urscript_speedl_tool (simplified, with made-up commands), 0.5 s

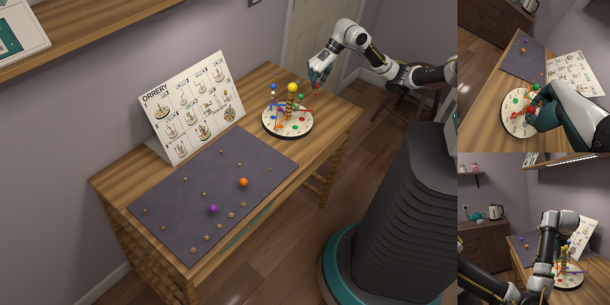R 350 892 1154, 0 100 0, -85 0 -53, 8, tips 16 31 124, 15 62 125, 7 45 63, -10 43 56, -22 42 51. Base. Camera 1902, 0 75 67, 100 0 0

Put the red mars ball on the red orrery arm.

speedl(in_tool([0.000, 0.000, 0.019, -0.01, -0.02, 0.00]), a=5)
rq_move(255)
set_thumb([0.000, 0.000, 0.000])
set_index([0.000, 0.000, 0.000])
set_middle([0.000, 0.000, 0.000])
set_ring([0.000, 0.000, 0.000])
set_little([0.000, 0.000, 0.000])
set_base([0.000, 0.000, 0.000])
